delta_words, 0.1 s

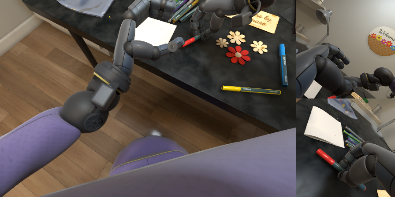R 157 280 311, 0 100 0, -56 0 83, 6, tips 17 30 106, 26 52 106, 7 52 106. L 39 159 191, 96 -2 29, 28 34 -90, 41, tips 17 -12 105, 26 -69 106, 7 -69 106. Camera 302, 0 93 36, 100 0 0

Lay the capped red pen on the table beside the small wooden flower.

R down 9 away 1 tipaway 0 close 6t506519493i500488495m500493497 L right 0 close 1t500500500i500500500m500500500
